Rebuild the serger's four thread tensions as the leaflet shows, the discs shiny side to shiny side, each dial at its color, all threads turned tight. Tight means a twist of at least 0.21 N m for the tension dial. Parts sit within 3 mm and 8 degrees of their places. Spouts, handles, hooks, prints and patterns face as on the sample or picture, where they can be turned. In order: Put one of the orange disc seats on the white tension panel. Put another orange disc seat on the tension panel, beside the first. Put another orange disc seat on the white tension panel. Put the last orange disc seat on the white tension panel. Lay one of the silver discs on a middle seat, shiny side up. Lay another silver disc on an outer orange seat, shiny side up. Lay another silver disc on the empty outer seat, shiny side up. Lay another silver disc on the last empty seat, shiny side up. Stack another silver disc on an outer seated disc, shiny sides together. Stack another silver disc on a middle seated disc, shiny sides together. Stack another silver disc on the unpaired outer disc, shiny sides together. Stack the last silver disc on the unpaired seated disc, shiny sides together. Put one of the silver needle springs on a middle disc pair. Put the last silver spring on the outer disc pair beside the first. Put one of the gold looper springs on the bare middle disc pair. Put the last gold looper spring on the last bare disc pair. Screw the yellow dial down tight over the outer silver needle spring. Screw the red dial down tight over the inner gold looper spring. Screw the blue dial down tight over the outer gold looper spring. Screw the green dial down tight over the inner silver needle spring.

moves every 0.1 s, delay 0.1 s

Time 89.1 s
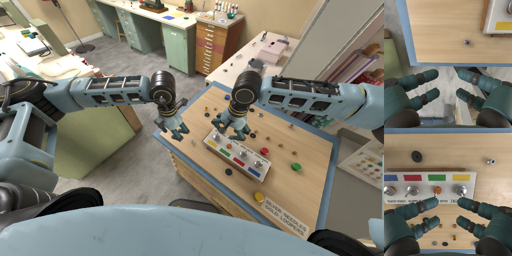C556 R535608318500600499422501562028t519478609i519522609m481522609r481478609e601543282 L480608318500600500578500437028t519522609i519478609m481478609r481522609e405552303 E509556

B500499508
hold
hold
E499500
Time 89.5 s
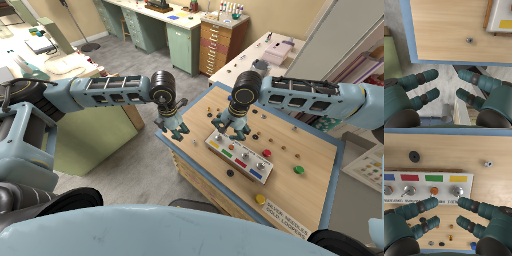C556 R535608318500600499422501562028t519478609i519522609m481522609r481478609e601543281 L480608318500600500578500437028t519522609i519478609m481478609r481522609e405552304 E509556

E486500
E459500
E425500
E399501
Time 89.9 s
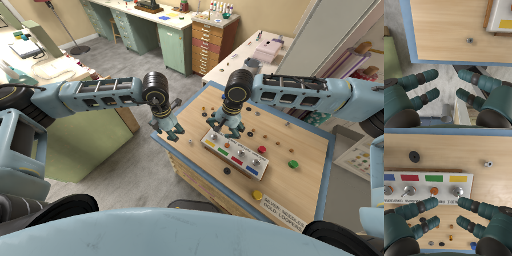C556 R523608322500600499414501551028t519478609i519522609m481522609r481478609e593543295 L469608315500600500586500448028t519522609i519478609m481478609r481522609e397552290 E501556

E390501
E402501
E431500
hold
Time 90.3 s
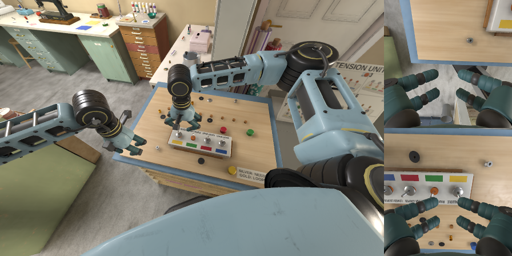C556 R484608324500600500401501512028t519478609i519522609m481522609r481478609e560543328 L438608295500600500599500488028t519522609i519478609m481478609r481522609e382552243 E477556

hold
hold
hold
hold
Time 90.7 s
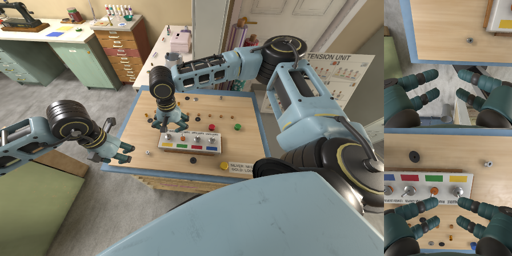C556 R479608323501600500400501506028t519478609i519522609m481522609r481478609e554543331 L434608292500600500600500494028t519522609i519478609m481478609r481522609e381552237 E473556

hold
R505502509500506500500t500498499i500501500m500502500r500498500
R510505520500514500500
R517509536500524500500t500499500
R522511547501531501500
R526513554501536500500
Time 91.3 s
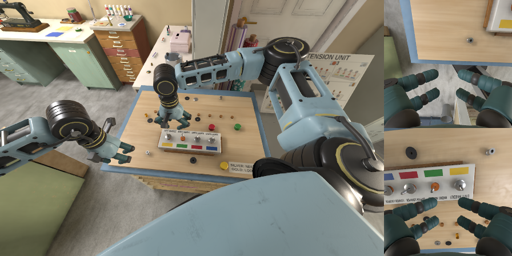C556 R484611334500600499405500530030t519477609i519523609m481524609r481476609e559544331 L434608292500600500600500494028t519522609i519478609m481478609r481522609e381552237 E473556

R527514556501538500500
R527514557501539500500e511505498
R527514558501539500500e506504499
R527514558501539500500
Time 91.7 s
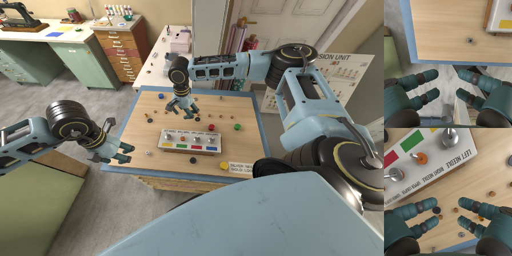C556 R492615352500600499425500566030t519477609i519523609m481524609r481476609e564546330 L434608292500600500600500494028t519522609i519478609m481478609r481522609e381552237 E473556

R527514558501539500500
R527514558501538500500
R527514558501538500500
R526515557501538500500
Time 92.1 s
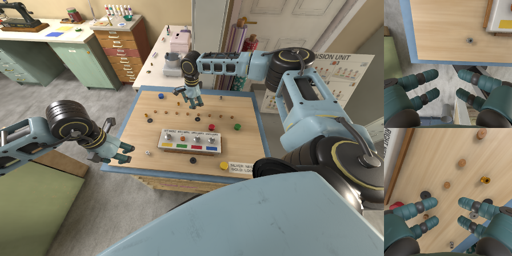C556 R501620373500600499463501593030t519477609i519523609m481524609r481476609e562550330 L434608292500600500600500494028t519522609i519478609m481478609r481522609e381552237 E473556

R524516553502536500500
R518517541502529499500
R512517527502520499500
R505511513501511500500
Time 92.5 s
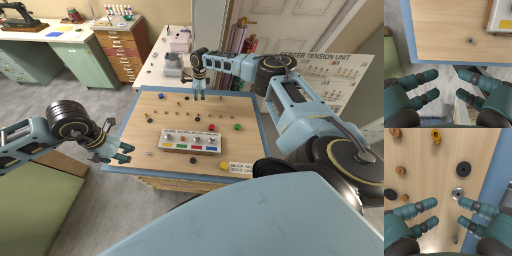C556 R509626390500600499503501600030t519477609i519523609m481524609r481476609e554555331 L434608292500600500600500494028t519522609i519478609m481478609r481522609e381552236 E473556

R502505504
hold
R500499498501500500500
hold
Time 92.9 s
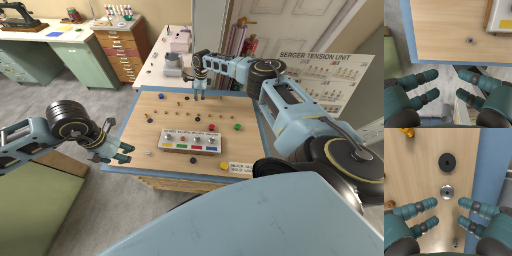C556 R510629393500600499510501600030t519477609i519523609m481524609r481476609e552556331 L434608292500600500600500494028t519522609i519478609m481478609r481522609e381552237 E473556

hold
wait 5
R499499498
hold
hold
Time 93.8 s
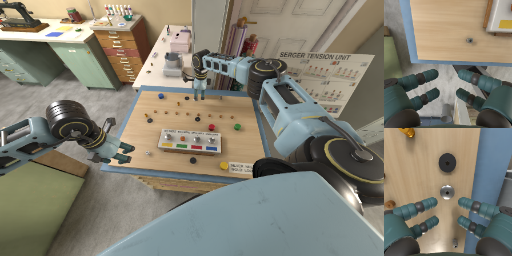C556 R510629393500600500509500600030t519477609i519523609m481524609r481476609e552556331 L434608292500600500600500494028t519522609i519478609m481478609r481522609e381552237 E473556

hold
R500508498
R500517498
R500520498
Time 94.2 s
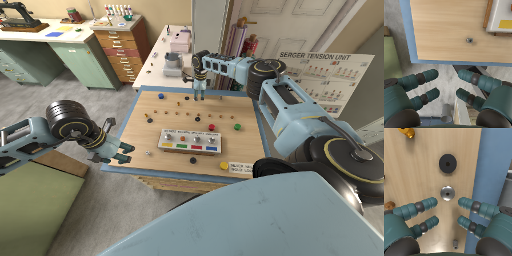C556 R510632392500600500509500600030t519477609i519523609m481524609r481476609e552557331 L434608292500600500600500494028t519522609i519478609m481478609r481522609e381552237 E473556

R500515498
R500508498
hold
hold
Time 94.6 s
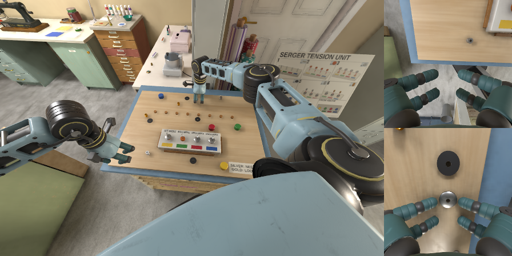C556 R509635392500600500509500600030t519477609i519523609m481524609r481476609e550559330 L434608292500600500600500494028t519522609i519478609m481478609r481522609e381552237 E473556

Rt500505500i500495500m500495500r500505500
hold
Rt500505500i500495500m500495500r500505500
Rt500499500i500501500m500495500r500505500
Rt500499500i500501500m500495500r500505500
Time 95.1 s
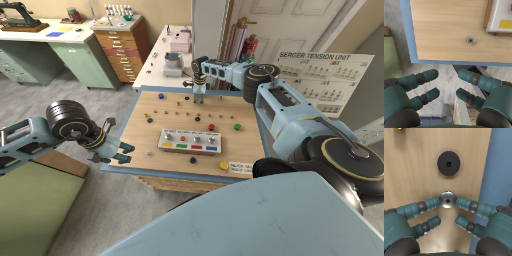C556 R509635392500600500509500600023t519481609i519520609m481518609r481482609e550559330 L434608292500600500600500494028t519522609i519478609m481478609r481522609e381552237 E473556

Rt500503498i500496498m500497498r500503498
R500499498t500504498i500494498m500498498r500502498
R500493497
R499486493t500503499m500499499r500501499e507489501
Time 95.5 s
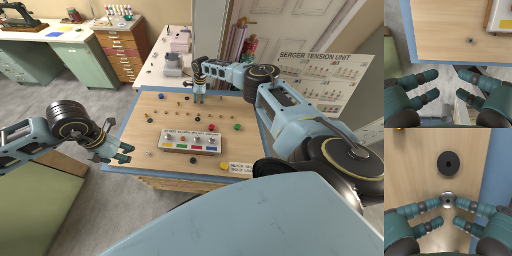C556 R509635392500600500509500600019t519482608i519518608m481515607r481485607e551559330 L434608292500600500600500494028t519522609i519478609m481478609r481522609e381552237 E473556

R496480478i500496498m500498499r500502499
R492477461t500503499i500496498
R489478445t500504499i500495498m500497499r500503499
R487479437i500494497m500497499r500503499
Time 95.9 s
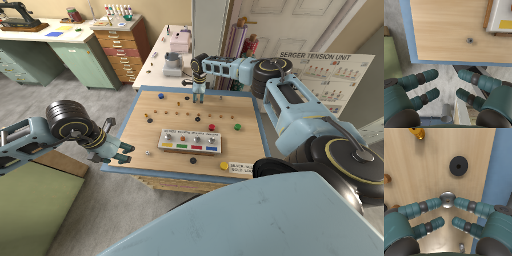C556 R507628381500600501509499600017t519483608i519517608m481513606r481487606e561553330 L434608292500600499600500494028t519522609i519478609m481478609r481522609e381552236 E473556

R486481434t500505498i500493497m500497499r500503499
R486481434t500506497i500491495m500497498r500503498e520487496
R486482434m500497498r500503498
R486482433t500507496i500489493m500497498r500503498
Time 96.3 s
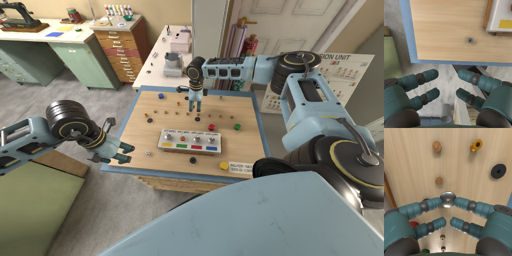C556 R502622362500600501509499600017t519484609i519517609m481510605r481490605e570548328 L434608292500600499600500494028t519522609i519478609m481478609r481522609e381552237 E473556

R485483433m500497499r500503499
R485482434i500490494m500499500r500501500
R485484434t500506497m500501501r500499501
R487486437t500505498i500491496m500502502r500498502e488492503
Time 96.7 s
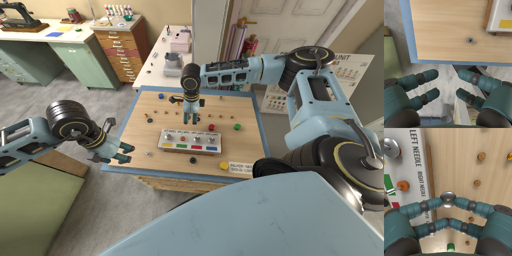C556 R497616339500600501509499600017t519484609i519517609m481508604r481493604e572546328 L434608292500600499600500494028t519522609i519478609m481478609r481522609e381552237 E473556

R489494449t500504498i500492496m500503502r500498502
R492501464i500493496r500498502
R496504479i500494496m500502501r500498501
Rt500503498m500502501r500498501
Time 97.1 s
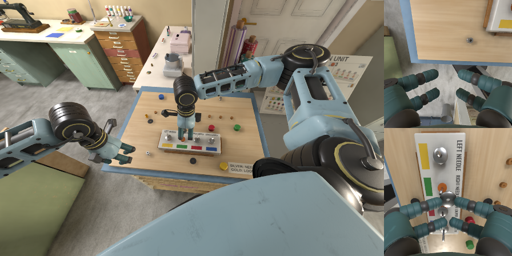C556 R494616323500600501510499600017t519484609i519517610m481510606r481490606e568546329 L434610292500600500600500494028t519522609i519478609m481478609r481522609e381553237 E473556

hold
hold
Rt500504498
Ri500493496m500499500
Rr500501500
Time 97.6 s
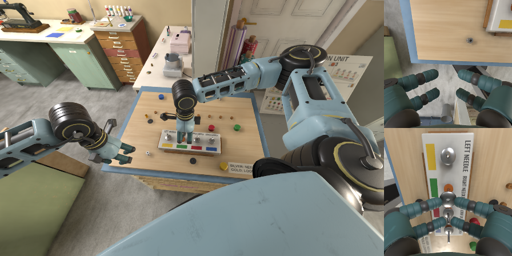C556 R493616321500600500509500600017t519484609i519517610m481511606r481490607e568547329 L434610292500600500600500494028t519522609i519478609m481478609r481522609e381553237 E473556

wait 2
R500500499
Ri500494496m500501500r500499500
R499500500
R498500500
R498501500
hold
R500503499
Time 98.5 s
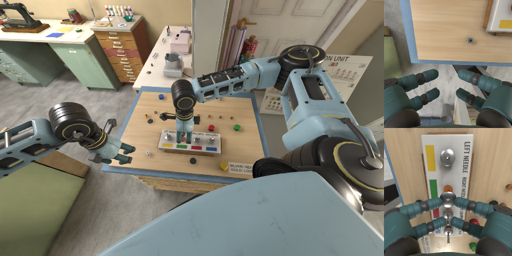C556 R493617321500600500509500600017t519484609i519517610m481512607r481489607e567547329 L434610292500600500600500494028t519522609i519478609m481478609r481522609e381553237 E473556

R501505499i500493496m500499500
R501508499
R501511499
R500518499
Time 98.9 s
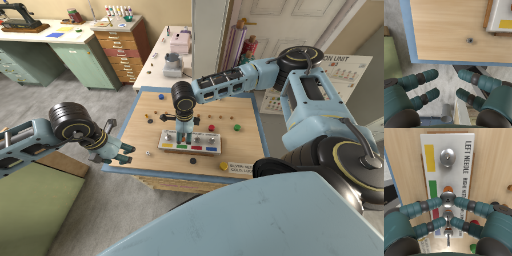C556 R493619321500600500509500600017t519484609i519517610m481511607r481489607e567548329 L434610292500600500600500494028t519522609i519478609m481478609r481522609e381553237 E473556

R500524499
R500521499
R501513500
hold
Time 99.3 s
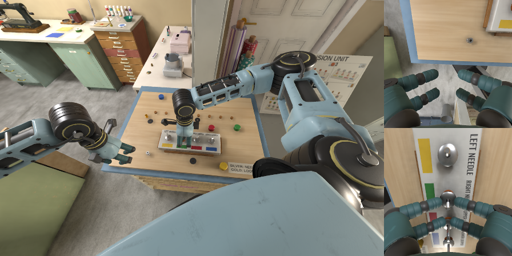C556 R493626321500600500509500600017t519484609i519517610m481511606r481489607e566551329 L434610292500600500600500494028t519522609i519478609m481478609r481522609e381553237 E473556

hold
R500500499
Ri500494496m500501500
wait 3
Rt500502499i500497498 Lt500501500i500498500m500498500r500502500
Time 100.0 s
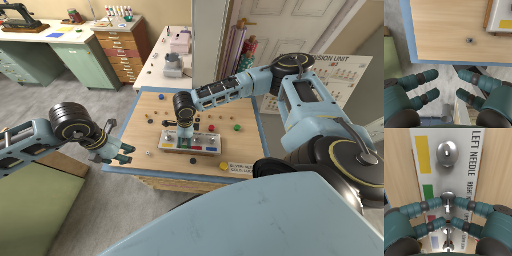C556 R493627321500600500509500600017t519484609i519517610m481512607r481489607e566551329 L434610292500600500600500494029t519523609i519478609m481478609r481522609e381553237 E473556

R500499499t500499500i500499500 L502500499
Rt500498500i500502500m500502500r500498500 L509502499500501500500i500499500
R501497499t500495500i500505500m500504500r500495500 L519504500500502500500
R501489499t500494500i500507500m500510501r500490501 L533508500501503500500
R501478500t500495500m500509502r500490502 L544511501501504500500
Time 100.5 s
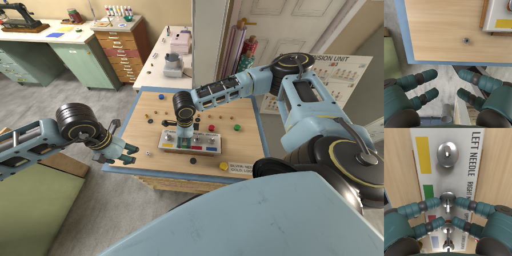C556 R493626321500600500509500600025t519479609i519521610m481516607r481484607e567551329 L440611292500600500600500492031t519523609i519476609m481477609r481524609e384554241 E473556

R501464505500502500500m500507502 L552513501501504500500
R501455513500505499500r500496501e505480499 L556514501500505500500
R502464530500507499500m500502501e504483498 L557514501500505499500
R503480546500508499500e502490499 L557514501500505499500e536511537
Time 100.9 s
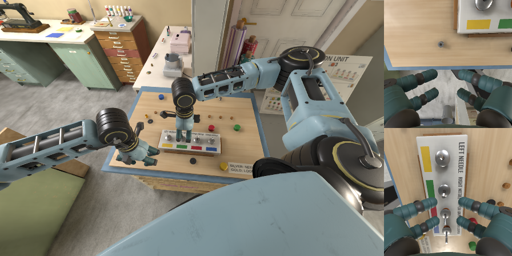C556 R493612328500600500515500599031t519476609i519524610m481523609r481477609e568545329 L461617293499600500599500485031t519523609i519476609m481476609r481524609e393557255 E473556

R503498557500508500500 L556515501501505499500
R503508560500508500500m500501500 L557513501501505499500
R504516561501508500500 L557515500501505499500
R504517561501508500500 L556515500501505500500
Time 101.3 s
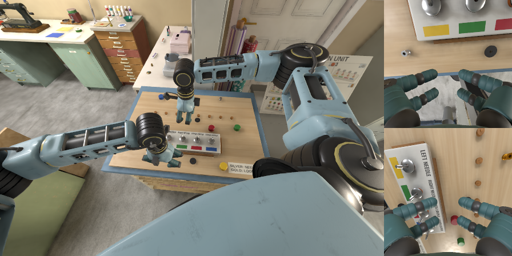C556 R494614347500600499524501597031t519476609i519524610m481523609r481477609e567546329 L478621293500600500598500480031t519523609i519476609m481476609r481524609e407561266 E473556

R504517561502508500500 L554515500500505500500
R504517561502508500500e478507504 L549516500501505499500
R503517561502508500500 L537517500501504499500
R503517560502508500500 L523516500501503499500
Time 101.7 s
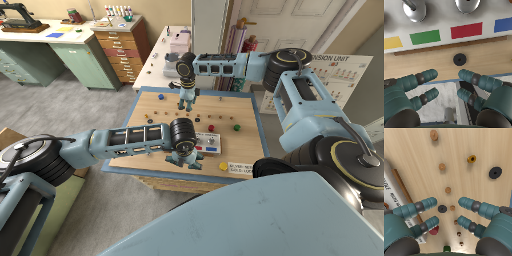C556 R495620369500600499534501594031t519476609i519524610m481524609r481477609e559549330 L496627294499600500597501474031t519523609i519476609m481476609r481524609e423565273 E473556

R502518559502507500500 L511511499
R502519555502507500500
R502520543502506500500
R502519527 L499500499
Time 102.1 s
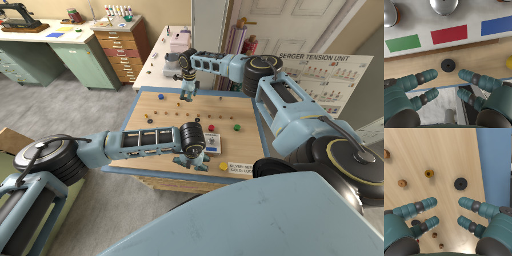C556 R496626388500600499542501591031t519476609i519524610m481524609r481477609e544555330 L499630294500600500596500473031t519523609i519476609m481476609r481524609e426566273 E473556

R501514513
hold
hold
hold
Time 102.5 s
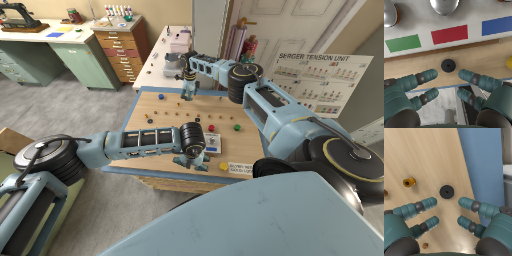C556 R497630392500600500543500590031t519476609i519524610m481524609r481477609e537558329 L499630294500600500596500473031t519523609i519476609m481476609r481524609e426566273 E473556

hold
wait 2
R500499496 L498500499
hold
hold
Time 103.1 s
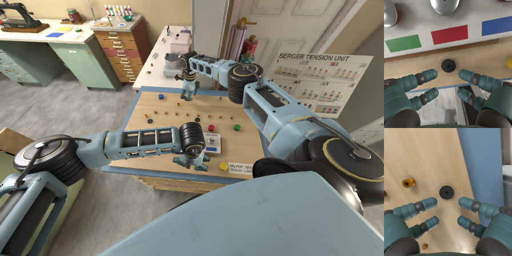C556 R496630392500600500543500590031t519476609i519524610m481524609r481477609e538558329 L499630294500600500596500473031t519523609i519476609m481476609r481524609e426566273 E473556

L499499498
hold
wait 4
L501510498
L502518498
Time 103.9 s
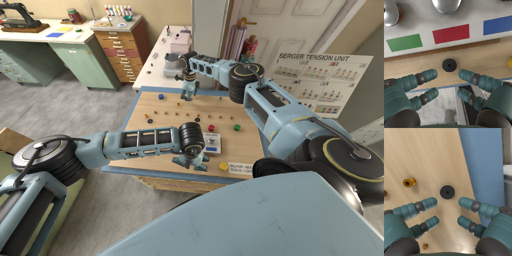C556 R496630392500600500543500590031t519476609i519524610m481524609r481477609e538558329 L499631294500600500596500473031t519523609i519476609m481476609r481524609e426567273 E473556

L502521498
L501515498
L500509498
hold
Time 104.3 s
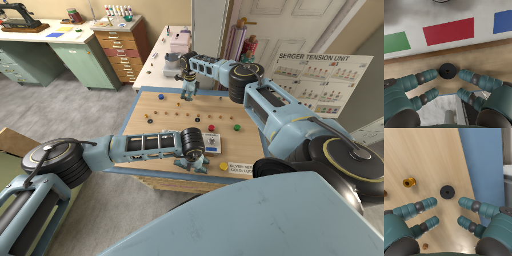C556 R496630392500600500543500590031t519476609i519524610m481524609r481477609e538558329 L499637293500600500596500473030t519523609i519476609m481476609r481524609e427569273 E473556

hold
Lt500495500i500505500m500505500r500495500
hold
Lt500495500i500505500m500505500
Lt500499500i500501500m500505500r500495500
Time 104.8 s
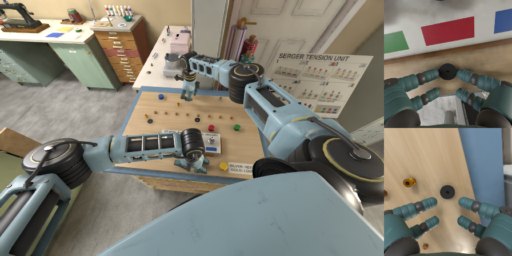C556 R496630392500600500543500590031t519476609i519524610m481524609r481477609e538558329 L499637293500600500596500473024t519519609i519479609m481480609r481520609e427569273 E473556

Lt500501500m500505500r500495500
Lt500498499i500503499m500502499r500498499
L499499499t500497499i500505498m500502498r500498498
L499494499t500496499m500502498
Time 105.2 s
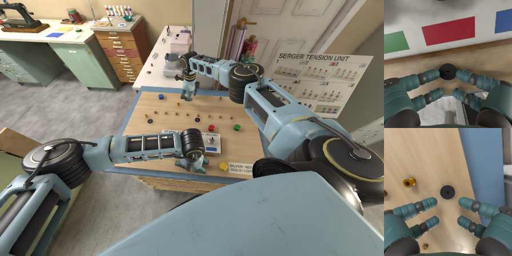C556 R496630392500600500543500590031t519476609i519524610m481524609r481477609e538558329 L499637293500600500596500473023t519519609i519480609m481485608r481516608e427569273 E473556

L498487500i500505498
L492477505500504500500t500497499m500502499r500498499
L484469513500508500500i500504498m500502499r500497499
L472467522499511500500t500496498i500505498m500503499r500497499
